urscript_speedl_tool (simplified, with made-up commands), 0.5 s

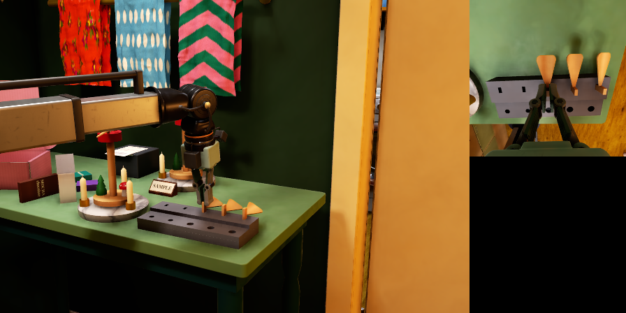R -68 358 1074, 7 99 13, 90 0 -44, 5. Base. Camera 426, 0 24 97, 100 0 0

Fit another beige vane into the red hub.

speedl(in_tool([0.007, 0.000, -0.046, 0.00, 0.00, 0.00]), a=5)
rq_move(255)
set_base([0.000, 0.000, 0.000])
